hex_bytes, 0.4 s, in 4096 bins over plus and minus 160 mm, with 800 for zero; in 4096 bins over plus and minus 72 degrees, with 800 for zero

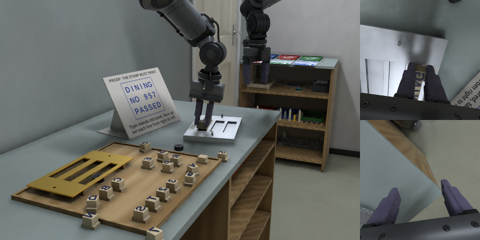R 287 269 1472, 0 100 0, 87 0 48, 74. L 66 335 1138, -14 99 4, -96 -14 24, 20. Base. Camera 382, 0 28 96, 100 1 0

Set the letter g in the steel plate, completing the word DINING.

8008008008008008003677D37F6832800800800E4A800800800
